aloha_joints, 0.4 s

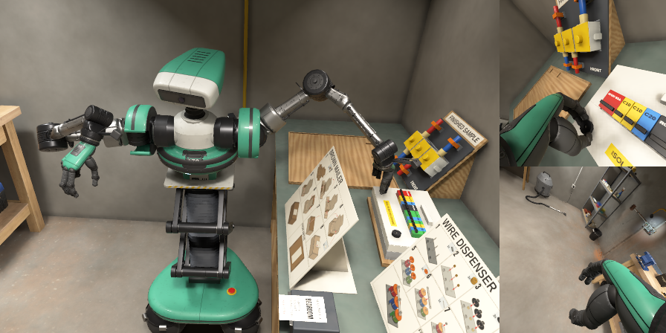R joints 89 76 -44 136 73 -114 80, 406 -295 207, 0 1 -100, 83 -56 0, 55, tips 15 12 124, 24 82 125, 6 82 125, -10 41 66, -21 39 60. L joints 20 135 -54 92 108 -79 126, 192 705 101, 2 -1 -100, 88 -47 2, 20, tips 15 -29 124, 23 -65 125, 6 -63 125, -10 -42 57, -22 -41 51. Torso joints 188. Base. Camera 1343 206 826, -87 0 -49, -1 100 3
[0.357, 2.350, -0.934, 1.607, 1.877, -1.372, 2.191, 0.21, 0.015, -0.029, 0.124, 0.023, -0.065, 0.125, 0.006, -0.063, 0.125, -0.010, -0.042, 0.057, -0.022, -0.041, 0.051, 1.552, 1.333, -0.766, 2.373, 1.280, -1.989, 1.403, 0.57, 0.015, 0.012, 0.124, 0.024, 0.082, 0.125, 0.006, 0.082, 0.125, -0.010, 0.041, 0.066, -0.021, 0.039, 0.060, 0.188, 0.000, 0.000, 0.000]

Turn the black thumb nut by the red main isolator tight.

[0.703, 2.532, -1.194, 1.938, 1.526, -0.815, 1.533, 0.04, 0.017, -0.048, 0.118, 0.022, -0.056, 0.123, 0.005, -0.056, 0.122, -0.010, -0.042, 0.056, -0.022, -0.042, 0.050, 1.553, 1.330, -0.767, 2.372, 1.279, -1.990, 1.404, 0.57, 0.015, 0.012, 0.124, 0.024, 0.081, 0.125, 0.006, 0.082, 0.125, -0.010, 0.041, 0.065, -0.021, 0.039, 0.060, 0.188, 0.000, 0.000, 0.000]
